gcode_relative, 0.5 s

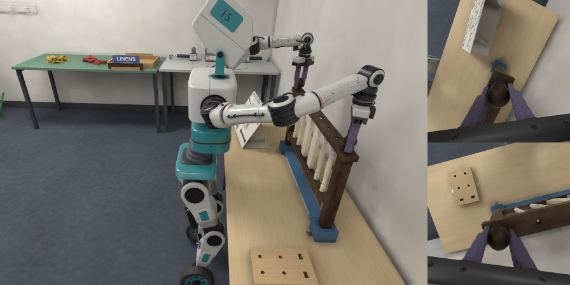R 544 -371 459, -1 1 -100, 39 92 1, 44. L 551 342 459, 0 0 -100, 85 53 0, 44. Base. Camera 38 -1260 958, 1 87 -49, 100 0 3

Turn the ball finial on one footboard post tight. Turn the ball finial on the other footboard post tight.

T1 G91 G1 X0.1 Y0.3 Z0.0 A-0.2 B0.2 C-34.9 S33.9
T2 G91 G1 X0.0 Y0.0 Z0.0 A0.0 B0.0 C-34.7 S34.0
